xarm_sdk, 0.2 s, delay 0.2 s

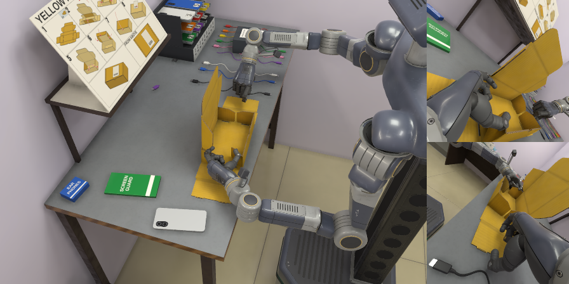R 506 -241 23, 1 16 -99, 1 99 16, 26, tips 16 18 107, 16 76 107, 6 43 74, -9 40 66, -21 39 60. L 505 86 67, 9 -99 -8, -100 -8 -2, 41, tips 19 -9 119, 15 -86 120, 5 -43 74, -10 -41 66, -22 -40 59. Base. Camera 273 907 1005, 21 -65 -73, -96 -29 -2
right.set_servo_cartesian([506.2, -241.1, 23.3, 170.7, 0.3, 179.6])
right.set_gripper_position(230)
right.move_thumb(16.4, 18.5, 106.7)
right.move_index(16.2, 75.5, 107.4)
right.move_middle(6.0, 43.3, 74.5)
right.move_ring(-9.5, 40.1, 65.8)
right.move_little(-21.5, 39.1, 59.9)
left.set_servo_cartesian([505.3, 86.5, 66.8, -164.5, -85.4, -100.6])
left.set_gripper_position(361)
left.move_thumb(18.8, -8.8, 119.0)
left.move_index(14.8, -85.8, 119.9)
left.move_middle(5.4, -43.4, 74.4)
left.move_ring(-9.8, -40.6, 65.9)
left.move_little(-21.5, -39.5, 59.2)
base.move(0.0, 0.0, 0.0)

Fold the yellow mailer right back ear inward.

right.set_servo_cartesian([509.0, -242.6, 21.9, 170.8, 0.1, 179.6])
right.set_gripper_position(228)
right.move_index(16.1, 75.6, 107.3)
right.move_middle(5.8, 43.3, 73.9)
right.move_ring(-9.5, 40.0, 65.7)
right.move_little(-21.3, 39.1, 60.0)
left.set_servo_cartesian([507.0, 88.3, 53.7, -174.1, -85.0, -90.9])
left.set_gripper_position(469)
left.move_thumb(0.6, -1.0, 115.6)
left.move_index(7.7, -92.6, 117.9)
left.move_middle(6.4, -43.6, 74.6)
left.move_ring(-9.8, -40.7, 65.8)
left.move_little(-21.3, -39.6, 59.3)
base.move(0.0, 0.2, 0.0)
